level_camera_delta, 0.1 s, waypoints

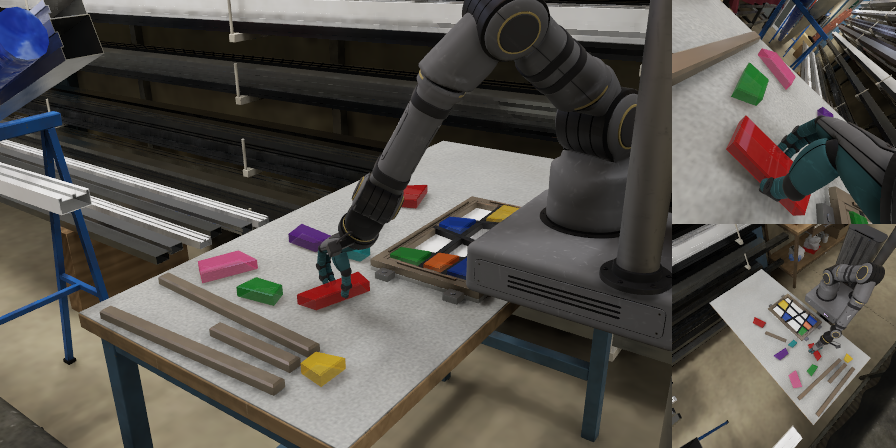R -24 554 1031, 0 100 0, -56 0 83, 35, tips 13 14 104, 18 62 105, 3 62 105. Base. Camera 575, -2 39 92, 100 4 0

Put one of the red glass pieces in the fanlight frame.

R500500500500499499485t501514497i500490498m500495499 B500501500
